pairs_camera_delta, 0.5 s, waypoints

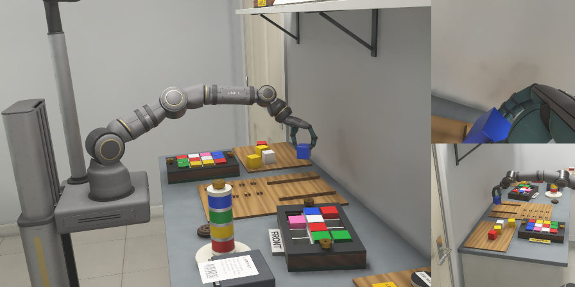R 305 8 1520, 18 96 23, 90 -7 -43, 36, tips 12 12 104, 18 60 105, 4 61 105. Base. Camera 1493, -7 -96 -28

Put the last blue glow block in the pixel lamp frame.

position x=-10 y=+11 z=-35 rotation rx=-0.3 ry=-2.1 rz=-0.6 grip=-15 thumb thumb_x=+2 thumb_y=+15 thumb_z=-2 index index_x=+0 index_y=-9 index_z=-2 middle middle_x=+0 middle_y=-5 middle_z=-1 | base forward=+0 left=+0 turn_left=+0.0
